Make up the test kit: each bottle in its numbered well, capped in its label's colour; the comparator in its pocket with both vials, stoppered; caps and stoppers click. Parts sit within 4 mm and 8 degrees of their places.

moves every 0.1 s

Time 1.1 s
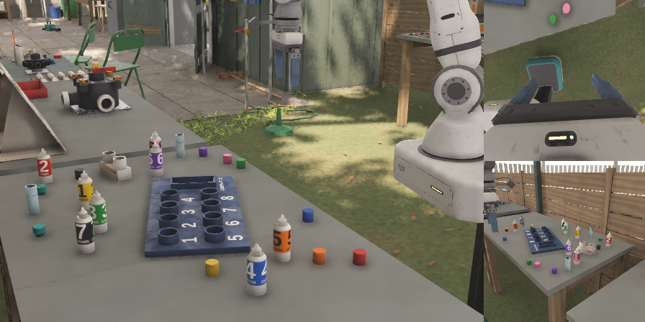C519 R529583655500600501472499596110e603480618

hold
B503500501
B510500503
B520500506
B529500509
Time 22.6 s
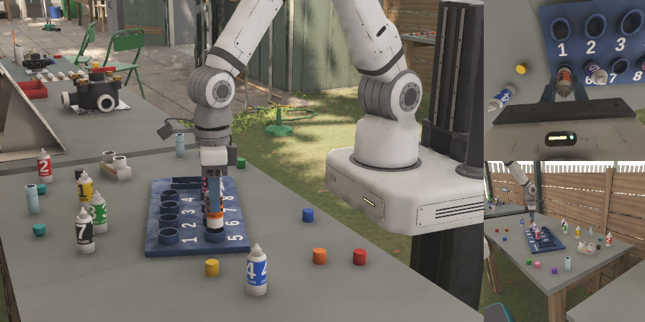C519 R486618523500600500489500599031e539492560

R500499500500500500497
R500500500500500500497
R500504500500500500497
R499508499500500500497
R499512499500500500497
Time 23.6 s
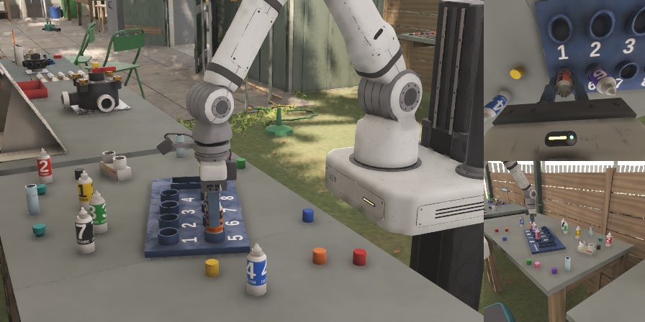C519 R485625523500600500489500599031e535495557

hold
R500500500500500500513
hold
hold
hold
hold
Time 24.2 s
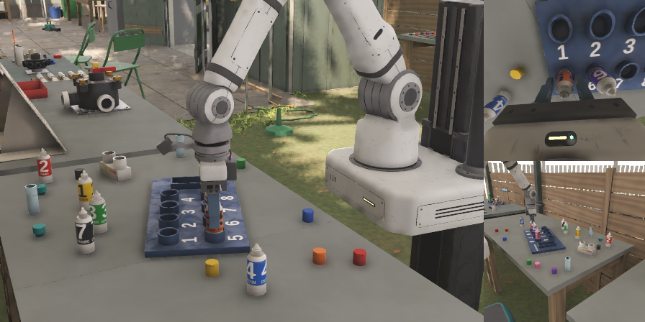C519 R485625523500600500489500599044e535495557

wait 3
R500496500
R500490500
R500478500
R501466500
R502461498500500500508
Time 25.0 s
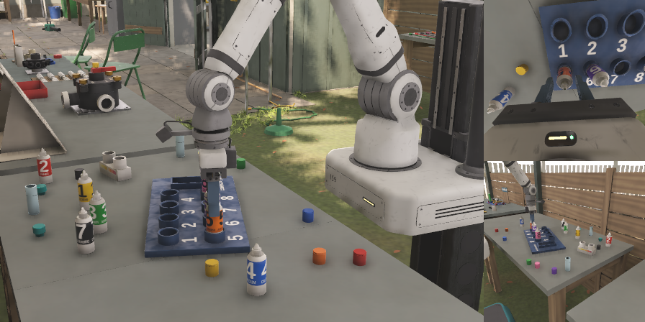C519 R485619523500600500489500599044e539492560

R503466493
R507477482
R514489468
R519497457
R522502452
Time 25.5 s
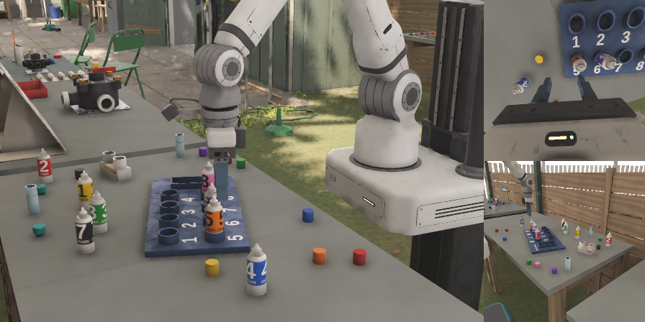C519 R491607511500600501489499599052e546489558

R522505451
R522507451
R522508453
R520507455
R517506463
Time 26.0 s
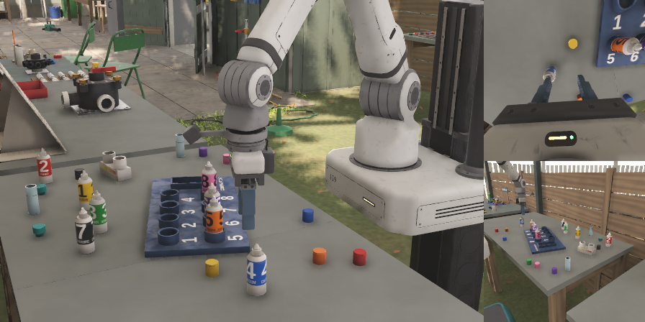C519 R502610487500600501489499599052e548495545

R512504474
R506502486
R502501495
hold
hold
hold
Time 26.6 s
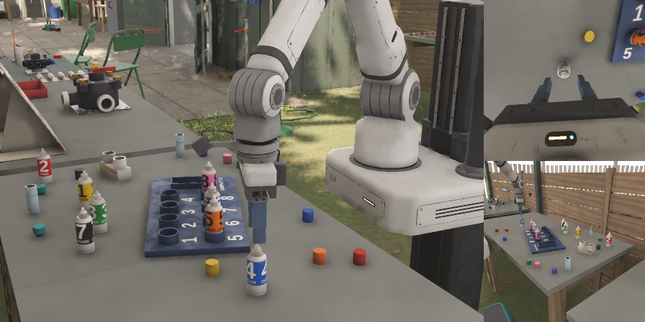C519 R505611479500600500489500599052e548497541

hold
R500505500
R500512500
R500524499
R500532499
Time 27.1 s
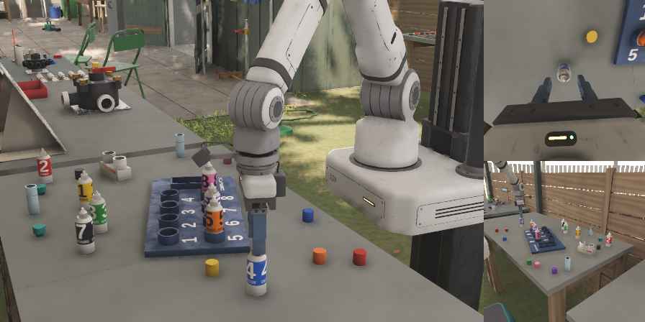C519 R505618479500600500489500599052e547499539

R500533499
R500527500500500500476
R500518500
R500510500
hold
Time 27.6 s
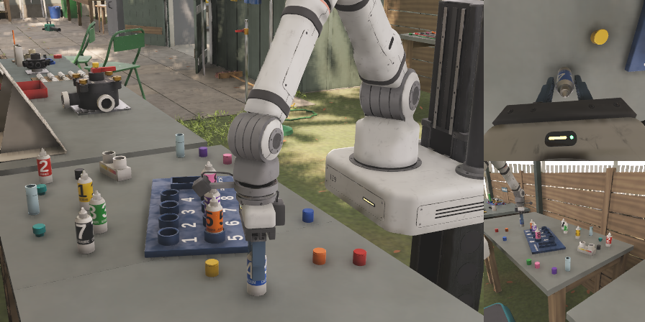C519 R505629479500600500489500599036e543505534

hold
hold
R500499500
R500493501499500500496
R500483501
R498468504500500500500
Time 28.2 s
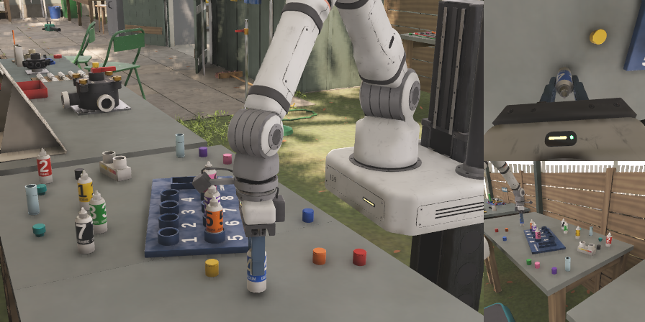C519 R505626479500600500489501599030e544503535

R496456508
R492451517
R488453526
R483461536
R479470542
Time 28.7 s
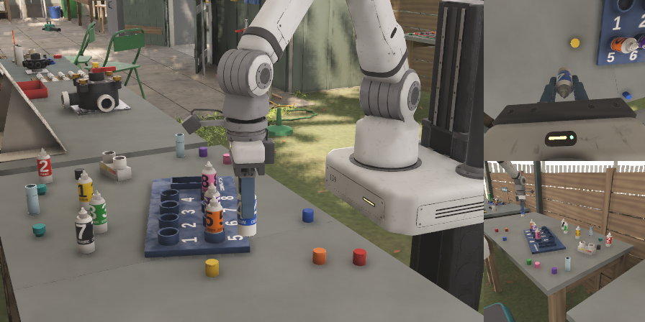C519 R500604489500600500489500599030e549492549

R477480547
R476487550
R475494551
R474497552
R474500551
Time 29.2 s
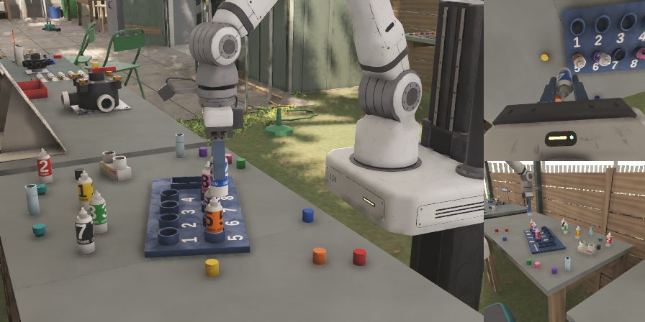C519 R489597512500600500489500599030e548487563

R475501552
R475501551
R475500552
R475500552500500500500
R475501552
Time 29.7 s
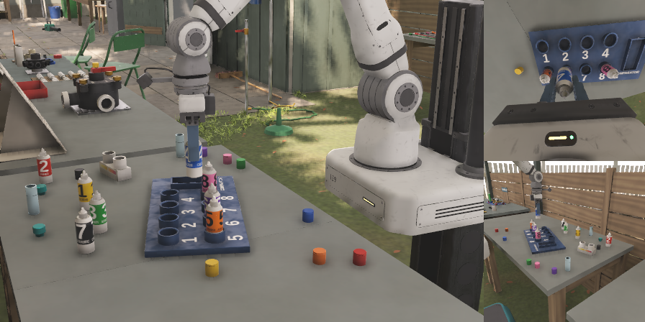C519 R475598539500600500489500599030e544486573

R475503551
R475507550
R476515548
R478524544
R482534535
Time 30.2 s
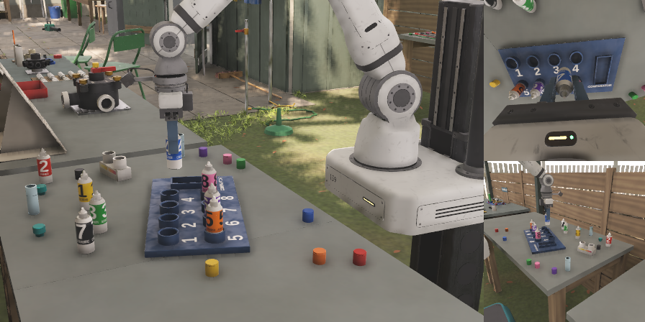C519 R462604567501600499489501599030e535489581

R488540524
R494534512
R498523504
R500510501
hold
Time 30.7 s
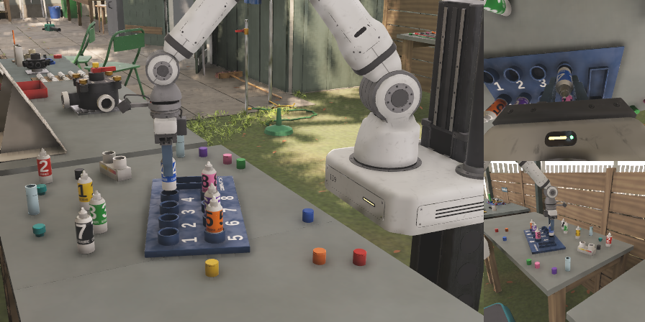C519 R458618573500600500489500599030e525495583

hold
R501499499
R501500499
R500504500
R500508501
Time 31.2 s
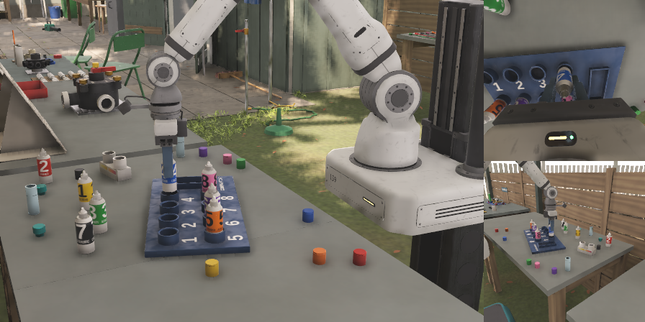C519 R458619573500600500489500599030e525495583

R500512501
R500513500
R500512500
R500510500
R500506500
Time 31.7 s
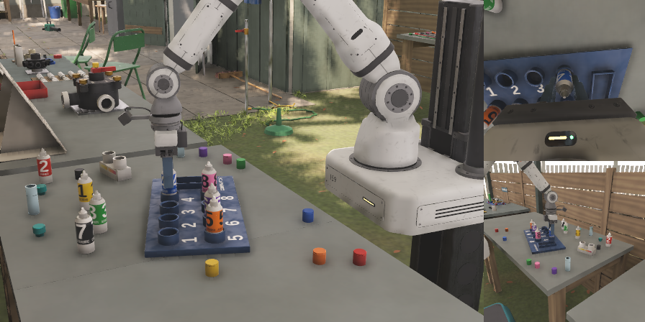C519 R458625573500600500489500599030e521498582

hold
hold
R500501500500500500513
hold
hold
hold
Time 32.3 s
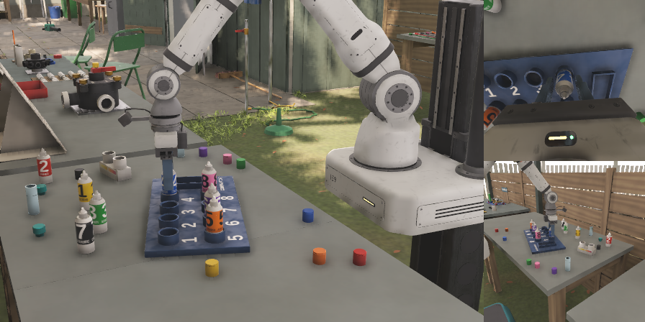C519 R458626573500600500489500599043e521498582

hold
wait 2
R500499500
R501495500
R500488500
R500476500500500500509
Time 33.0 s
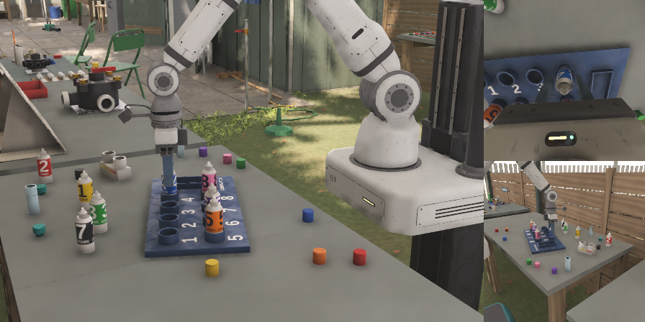C519 R458622573500600500489500599043e522497583

R500463500
R496460502
R489467506500500501500
R476479512500501502500
R461489519499502504500
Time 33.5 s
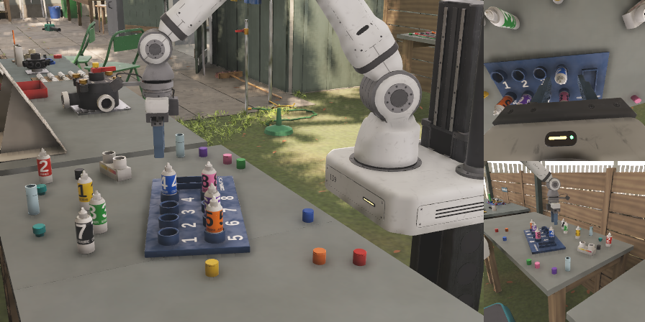C519 R451607577498600500490500600052e528493585

R451496524499502506500
R446501526500502507500
R446503526500502508500
R446504526500503509500
R446504527499503509500
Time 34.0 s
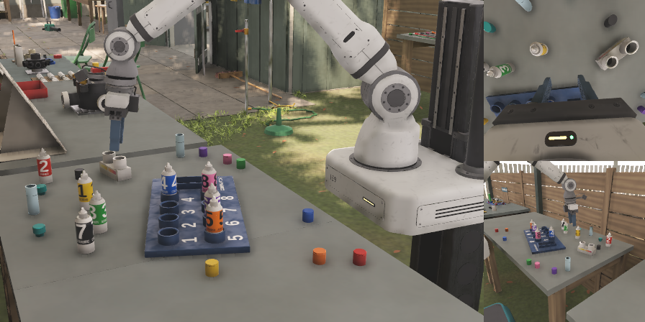C519 R424607590485599499495500600052e516502590

R445504526500503510500
R445504526500503510500
R445504526500503510500
R446505527500503509500
R446505526500502509500
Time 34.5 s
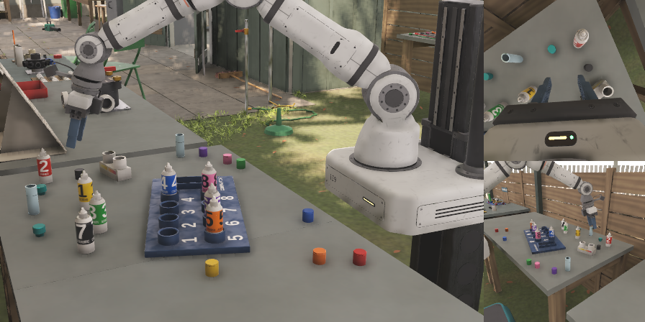C519 R396609603470596500499500600052e502518596

R447505525500502508500
R449504524500502507500
R457504521500502506500
R470503514
R484501507
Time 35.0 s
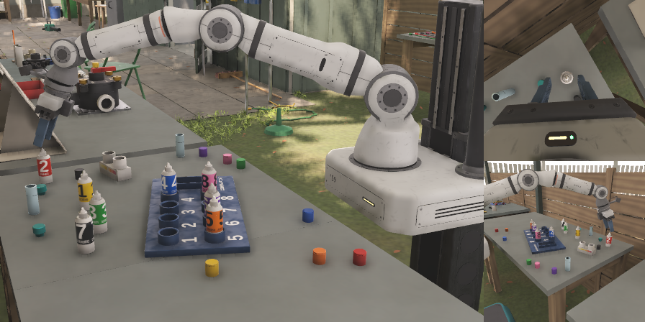C519 R375611613462593500502501600052e490542602

R493500503501500502500
R498499501
hold
hold
R499506501
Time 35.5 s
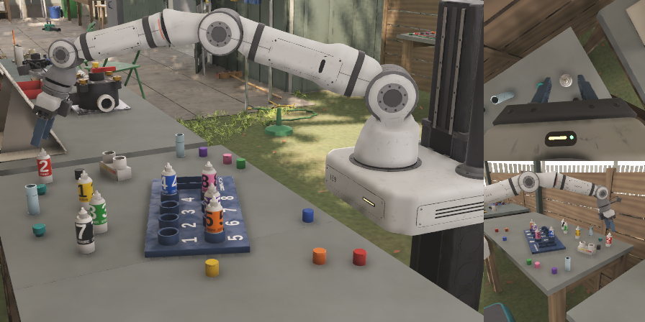C519 R374611614461592501502500600052e489544602

R499512501
R499524501
R499532501
R499533501
R500527501500500500475
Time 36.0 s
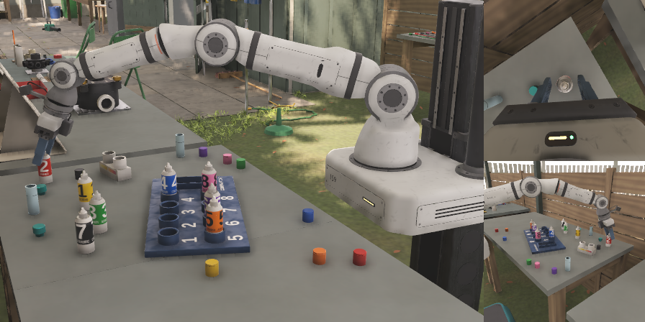C519 R374625614461592501502500600052e487550603

R500517500
R501510500
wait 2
R500500500
R500499500
R500492500
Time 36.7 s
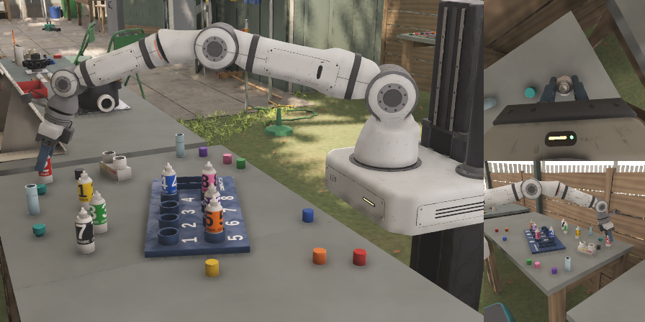C519 R374629614461592501502500600031e486552603

R501483499
R506468495
R514458489
R523455480
R532462472500501499500
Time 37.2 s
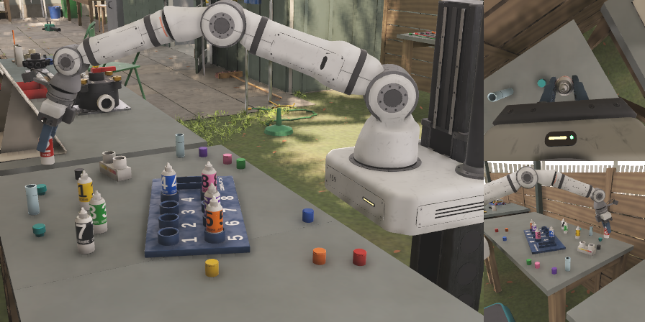C519 R379613610461592501502500600031e492536600

R538473466500502499500
R542481463
R544487462500502500500
R544490462
R544494462500502499500
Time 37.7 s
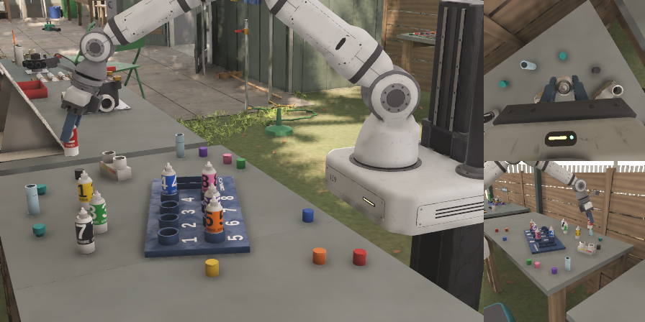C519 R400603591460592502505500600031e508510591

R544496461499502499500
R544496461500503499500
R544495462
R544496461500502499500
R544496461499502500500
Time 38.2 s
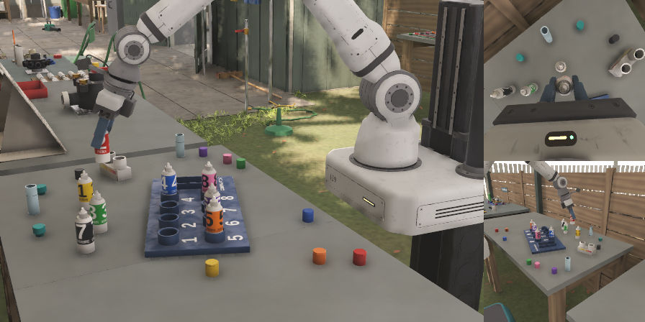C519 R420601573461592504509500600031e523497581

R545496461500502500500
R544496462500502500500
R544498462500502499500
R543501462500502499500
R542508462500502500500
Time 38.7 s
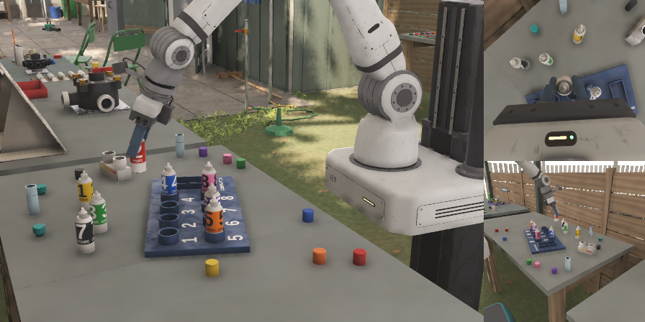C519 R445600551461592505513500599031e537489574

R540518465
R532531472
R522539481500501499500
R511535490
R505524496
